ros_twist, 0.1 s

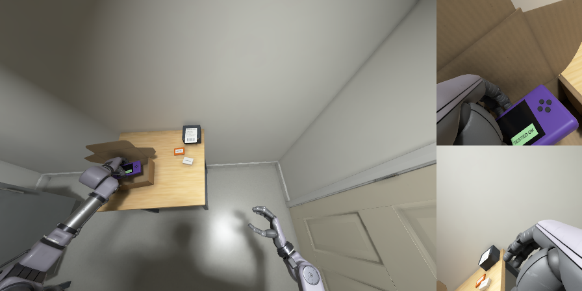R 299 -123 191, 17 97 -17, 98 -17 0, 50, tips 15 14 124, 23 79 126, 5 80 125, -14 80 122, -35 80 109. L 398 567 119, 0 0 -100, -87 -49 0, 67, tips 15 -5 125, 24 -87 125, 5 -87 125, -14 -87 122, -35 -82 110. Base. Head 12 60. Camera 225 14 875, 49 10 -87, 21 -98 0

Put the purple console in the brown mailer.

right_twist: {linear: {x: 0.000, y: 0.000, z: 0.000}, angular: {x: 0.00, y: 0.00, z: 0.00}}
right_gripper: {position: 0.050}
right_thumb: {thumb_x: 0.000, thumb_y: 0.000, thumb_z: 0.000}
right_index: {index_x: 0.000, index_y: 0.000, index_z: 0.000}
right_middle: {middle_x: 0.000, middle_y: 0.000, middle_z: 0.000}
right_ring: {ring_x: 0.000, ring_y: 0.000, ring_z: 0.000}
right_little: {little_x: 0.000, little_y: 0.000, little_z: 0.000}
left_twist: {linear: {x: -0.006, y: 0.023, z: -0.041}, angular: {x: 0.07, y: 0.02, z: -0.61}}
left_gripper: {position: 0.052}
left_thumb: {thumb_x: 0.000, thumb_y: 0.000, thumb_z: 0.000}
left_index: {index_x: 0.000, index_y: 0.000, index_z: 0.000}
left_middle: {middle_x: 0.000, middle_y: 0.000, middle_z: 0.000}
left_ring: {ring_x: 0.000, ring_y: 0.000, ring_z: 0.000}
left_little: {little_x: 0.000, little_y: 0.000, little_z: 0.000}
cmd_vel: {linear: {x: 0.000, y: 0.000}, angular: {z: 0.00}}
head: {pan: 0.00, tilt: 0.00}
